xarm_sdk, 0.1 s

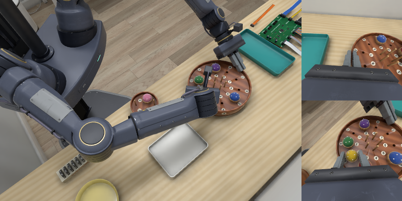R 601 42 48, -9 67 -74, 99 13 0, 42. L 735 180 47, 65 -53 -54, -63 -78 0, 5. Camera 611 -417 760, -22 45 -87, 95 29 -10
right.set_servo_cartesian([601.3, 41.9, 48.2, -179.9, -42.3, 97.3])
right.set_gripper_position(324)
left.set_servo_cartesian([735.4, 180.4, 47.2, 179.7, -57.0, -38.5])
left.set_gripper_position(40)

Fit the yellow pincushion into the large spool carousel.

right.set_servo_cartesian([601.2, 41.6, 47.9, -179.9, -42.2, 97.3])
right.set_gripper_position(413)
left.set_servo_cartesian([736.1, 180.3, 47.1, 179.7, -57.1, -37.9])
left.set_gripper_position(0)
